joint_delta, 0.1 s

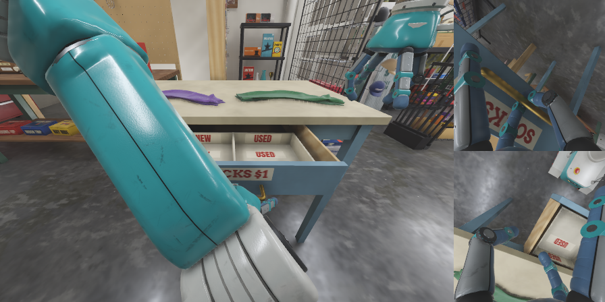R joints 72 64 -61 99 -90 93 159, 486 -295 202, 0 0 -100, 34 94 0, 44, tips 0 -29 123, 96 0 109, 0 29 123, -96 0 109. L joints 86 0 -117 103 -150 93 -38, 372 -14 15, 77 0 -64, -64 1 -77, 0, tips 0 0 121, 85 0 117, 0 -7 124, -82 0 119. Torso joints 379. Base. Head 0 34. Camera 166 0 284, 82 0 -57, 0 -100 0

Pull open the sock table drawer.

R500500500500500500500501t500500500i500500500m500501500r500500500 L500500500501500501500511t500516502i509500494m500490499r489500492 B500500500
